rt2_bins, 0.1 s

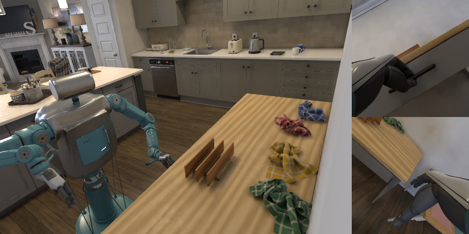R 442 -350 983, 0 0 -100, 100 0 0, 96, tips 15 -12 123, 21 106 124, 4 106 125. L 568 203 771, 81 -28 -52, -54 0 -84, 0, tips 16 -41 123, 21 -52 125, 5 -47 122. Base. Camera 1265 -598 1616, -56 71 -43, 81 58 -11

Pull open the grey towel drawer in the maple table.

0 128 128 128 128 128 128 0 128 128 128 128 128 128 128 128 128 125 128 128 128 128 128 255 128 128 128 128 128 128 128 128 128 128 128 128
